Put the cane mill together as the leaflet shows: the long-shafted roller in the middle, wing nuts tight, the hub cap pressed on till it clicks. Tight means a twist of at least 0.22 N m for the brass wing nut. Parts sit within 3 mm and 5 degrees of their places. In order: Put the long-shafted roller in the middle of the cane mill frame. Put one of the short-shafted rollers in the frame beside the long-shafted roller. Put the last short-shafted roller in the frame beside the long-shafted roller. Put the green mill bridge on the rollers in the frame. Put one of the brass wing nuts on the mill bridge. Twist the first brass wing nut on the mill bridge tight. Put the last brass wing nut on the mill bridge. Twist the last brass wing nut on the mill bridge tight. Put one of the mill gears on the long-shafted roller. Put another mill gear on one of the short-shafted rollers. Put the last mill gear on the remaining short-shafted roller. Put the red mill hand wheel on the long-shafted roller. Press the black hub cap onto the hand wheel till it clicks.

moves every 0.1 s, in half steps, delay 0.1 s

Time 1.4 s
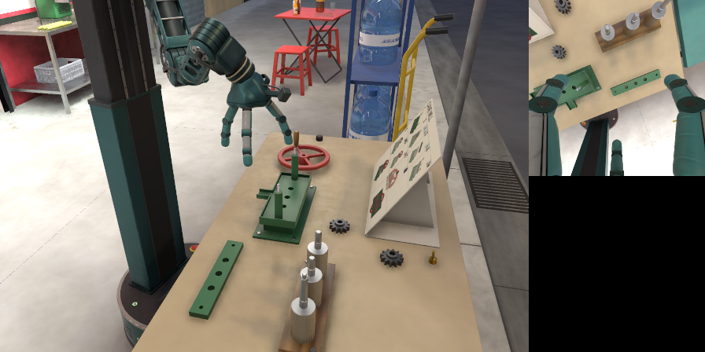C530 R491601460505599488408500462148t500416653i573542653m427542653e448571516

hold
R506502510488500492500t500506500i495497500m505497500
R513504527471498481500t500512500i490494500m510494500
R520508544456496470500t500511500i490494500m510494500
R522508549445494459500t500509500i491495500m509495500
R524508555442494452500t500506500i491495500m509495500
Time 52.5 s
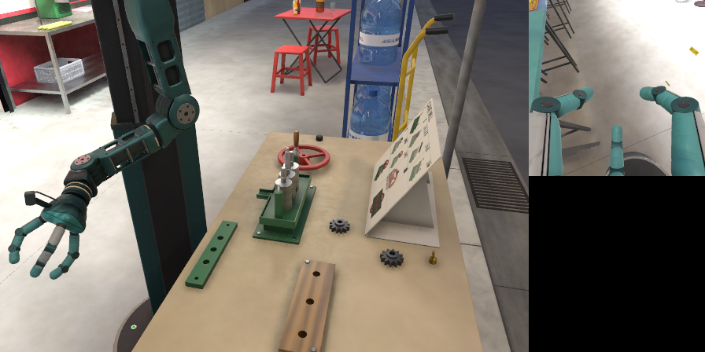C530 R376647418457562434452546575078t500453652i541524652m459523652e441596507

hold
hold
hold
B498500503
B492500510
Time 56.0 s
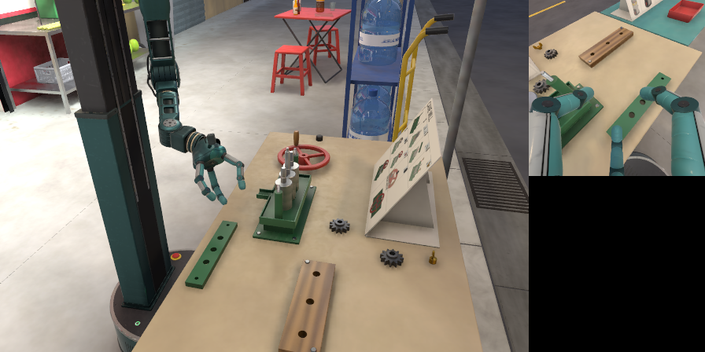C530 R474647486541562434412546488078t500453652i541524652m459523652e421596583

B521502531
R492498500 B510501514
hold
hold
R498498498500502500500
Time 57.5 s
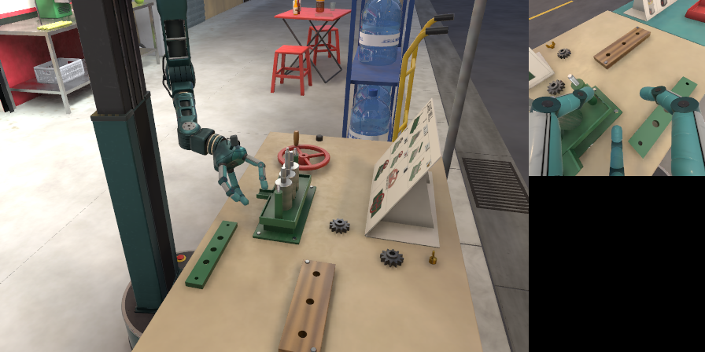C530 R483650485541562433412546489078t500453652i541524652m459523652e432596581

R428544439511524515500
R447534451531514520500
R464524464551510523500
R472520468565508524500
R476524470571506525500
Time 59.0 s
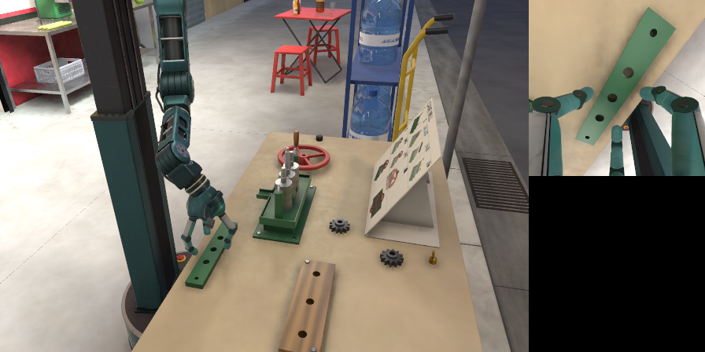C530 R459672466500600500404500529078t500453652i541524652m459523652e437591533

hold
R502514500
R502528498
R502530498
R502524498
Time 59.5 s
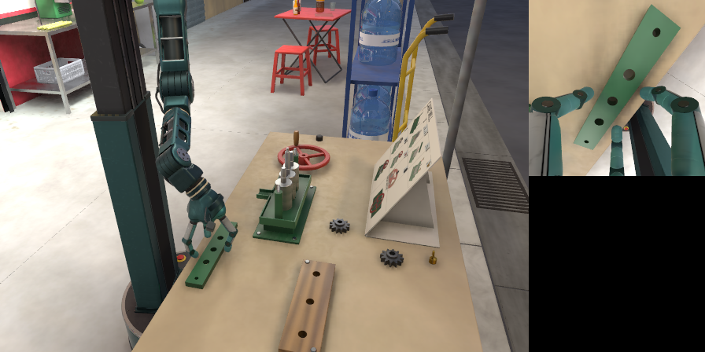C530 R460675466500600500404500529078t500453652i541524652m459523652e438590531

R500512498
R500504500
hold
hold
Rt500505500i496498500m504498500
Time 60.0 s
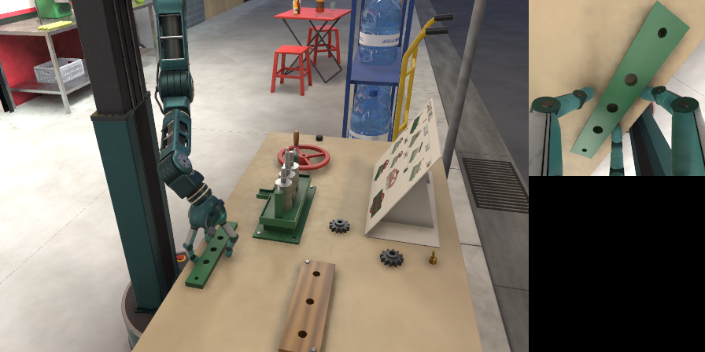C530 R460677465500600500404500529078t500453652i541524652m459524652e438589529

hold
Rt500505500
Rt500505500i496498500m504498500
Rt500505500
Rt500505500i500500501m504498500
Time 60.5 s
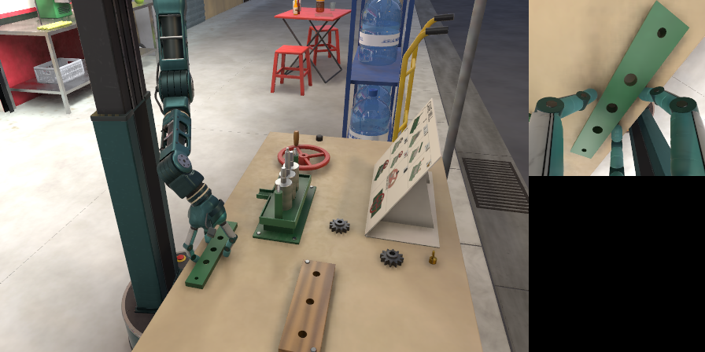C530 R460677465500600500404500529070t500459652i538522652m461523652e438589529

Rt500505500
Rt500505500m504498500
Rt500499500
Rt500499500m504498500
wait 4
Rt500507498i491495498m508495498
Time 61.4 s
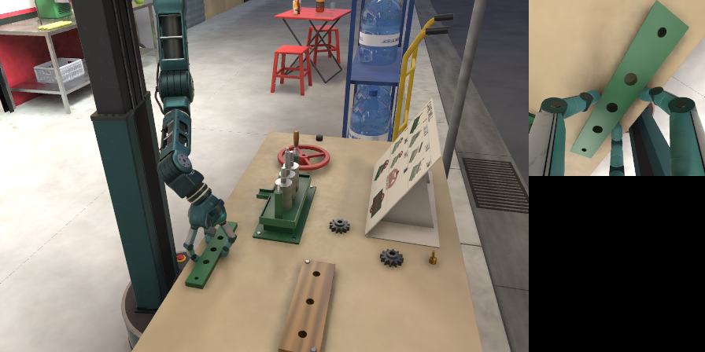C530 R460677465500600500404500528066t500463653i538522653m463522652e438589529

Rt500519493i476486492m524486492
Rt500530488i463479483m536479483
Rt500532486i465480483m536479482
Ri472483486m529483485
Ri477486489m524485488
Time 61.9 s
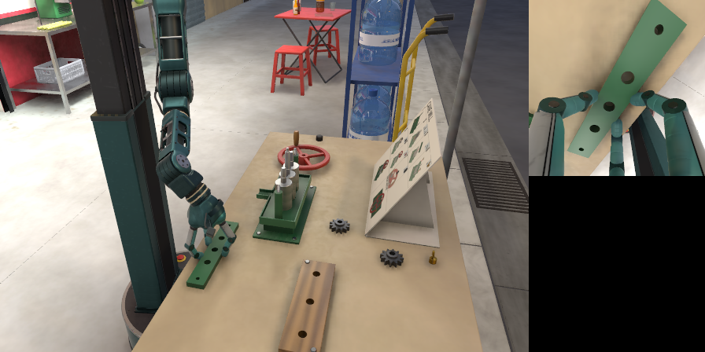C530 R459678466501600500404501528049t500461652i525515650m475515650e438589529

Ri479486489m522485489
Ri479485489m521484488
Ri480484489m521483488
R502494502i480483489m520483488
R500478502i481483489m520482488
R503464508500500500500t500536485i481482489m519481488
R513452513i482482489m518481488
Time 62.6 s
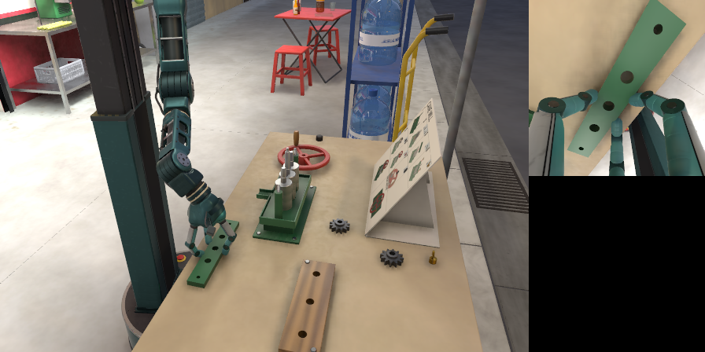C530 R460676466500600500404500528048t500460653i525514650m475514650e438590531

R524444530i483481489m518480488
R533424540i484481489m517480488
R539412547i484481490m516480489
R543410549i485480490m516479489
R545410551i485480490m515479489
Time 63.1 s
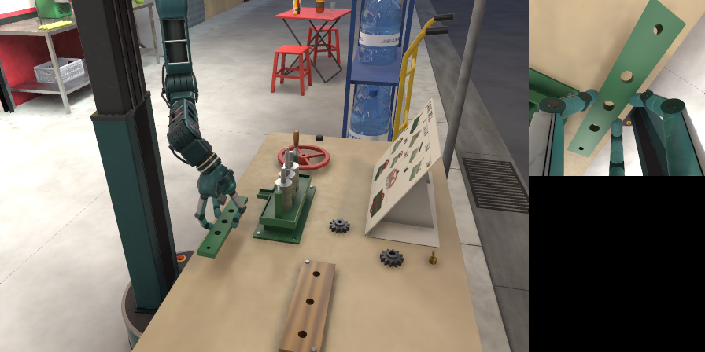C530 R466661474500600500404500529048t500460653i525514650m475514650e439595544

R545410551i486480490m515479489
R545412551i487480490m514479489
R547414551500498498500t500537484i487479490m514478489
R549416551i488479491m513478490
R553418553i489479491m513478490
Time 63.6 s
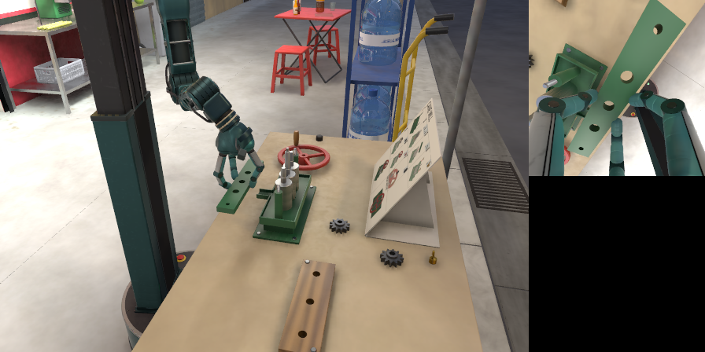C530 R478639488500600500404500528048t500460652i525514650m475514650e439597553

R559424556i489479491m512477490
R562432558i490479491m511477490
R568444559i490478491m511477490
R574458559i491478492m510477491
R575474555i492478492m510476491
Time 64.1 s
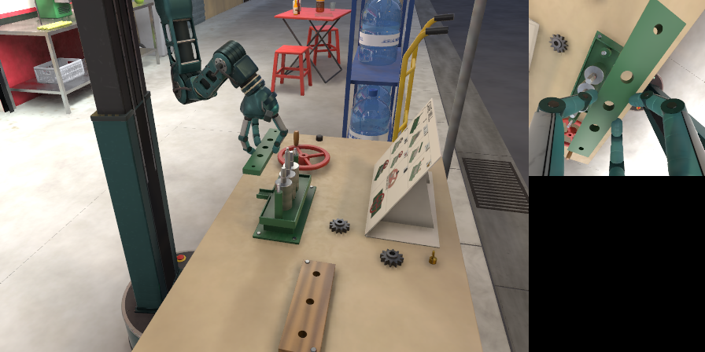C530 R496621504500600500404500528048t500460652i525514650m475514650e443597555

R565492546i492477492m510477491
R548504531i492477492m510477491
R527510518i492477492m510477491
R510508507i492477492m510477491
Ri492477492m510477491
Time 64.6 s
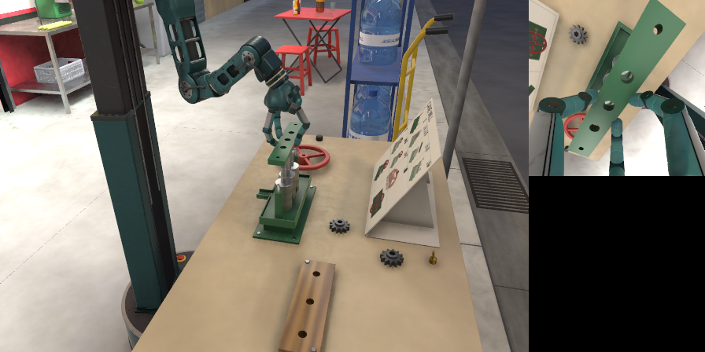C530 R509622513500600500404500528048t500460652i525514650m475514650e448596555

Ri492477492m510477491
Ri492477492m510477491
Ri492477492m510477491
Ri492477492m510477491
Ri492477492m510477491
Rt500537483i493477492m510477491
Ri493477492m510477491
Ri493477492m509477491
Ri493477492m509477491
Ri493477492m509477491
Ri493477492m509477491
Ri493477492m509477491
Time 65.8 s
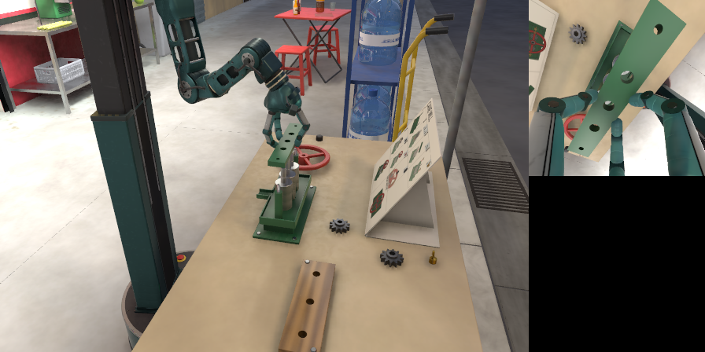C530 R509623513500600500404500528048t500460652i525514649m475514650e447596556

Ri493477492m509477491
Ri493478493m509477491
Ri493478493m509477491
R498506500498498496500i493478493m509477491
R498520500i493478493m509477491
R496528500i493478493m509477491
R498526500500500498500i493478493m509477492
R498528500i493478493m509477492
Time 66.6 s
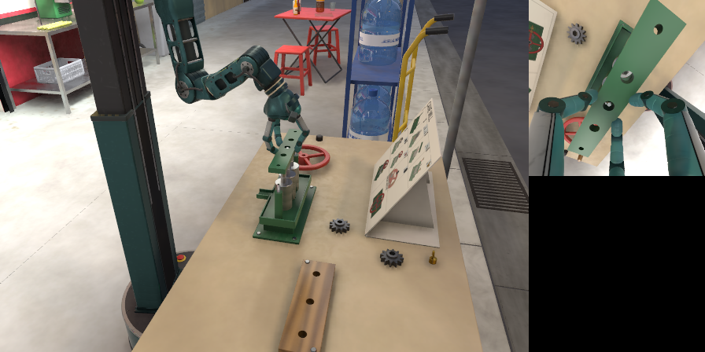C530 R509628513501600499404501527048t500460652i525514650m475514650e445597557

R500526502i493478493m509477492
R498524502i493478493m509477492
R498520502i493478493m509477492
R498510502t500538483i493478493m509477492
Ri493478493m509477492
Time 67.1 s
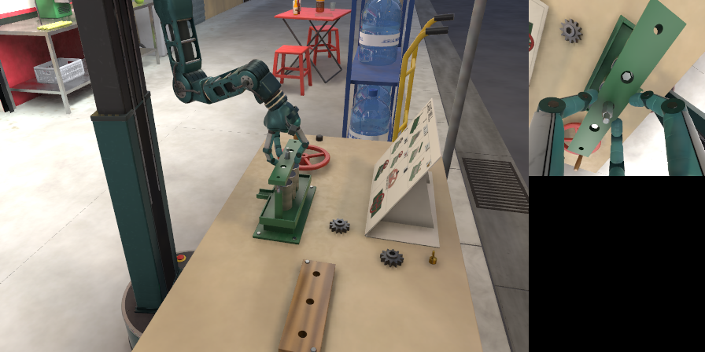C530 R509637513502600500404502527048t500460652i525514650m475514650e443597559

Ri493478493m509477491
R498492500i493478493m509477491
Ri493478493m509477491
R500496500500500498500i493478493m509477491
R500498498i493478493m509477491
R500500498t500538482i493478493m509477491
R500502500i494478493m509477491
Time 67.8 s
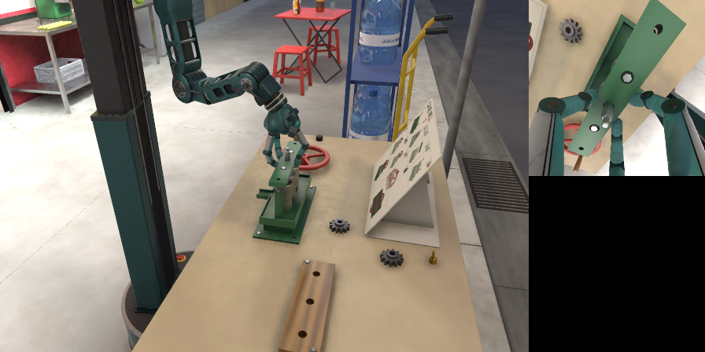C530 R509638513502600500404502527048t500460652i525514650m475514650e443597559

R498504502i494478493m509477491
R498506502i493478493m509477491
R498504500i493478493m509477491
R498504500i493478493m509477491
R498504500i493478494m509477492
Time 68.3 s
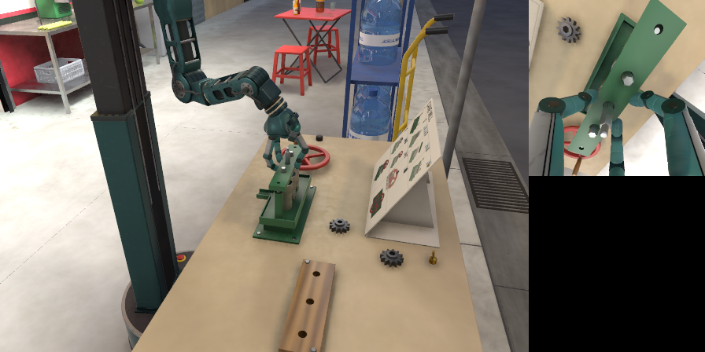C530 R509641513502600500404502527048t500461652i525514650m475514650e442597560

R498506502i494478494m510477492
R498508500i494478494m510477492
R500504500i493478493m510477492
R500504500i493478493m510477492
R498504500i493478493m510477492
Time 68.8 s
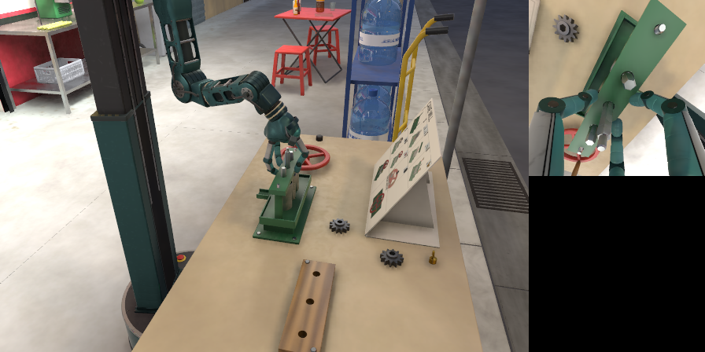C530 R509643513502600500404502527048t500461652i525515650m475514650e442597560

R498502502i493478493m510477491
Ri493478493m510477491
Ri493478493m510477492
Ri494478493m509477492
R498508500t500530489i492486496m510485495
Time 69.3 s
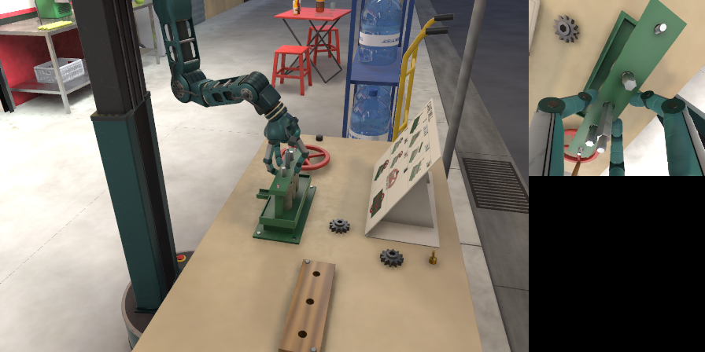C530 R509644513502600500404502527048t500461652i525514649m475514649e442597560

R498506500t500511497i498495499m503495499
Rt500499500i501500500m499500500
R500504500t500499500i501501500m499501500
R500502500t500499500i502501500m498501500
R500500500t500499500i503501501m498501501
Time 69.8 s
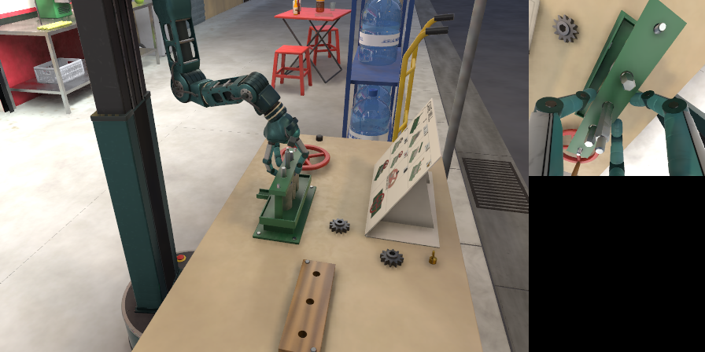C530 R509644513503600500404503527052t500457652i526515649m474515650e441597560

Rt500496500i507504501m493504501
Rt500495500i511507502m488507502
Rt500497500i510506502
R500498500t500501500
Rt500503500i502501501m498501501
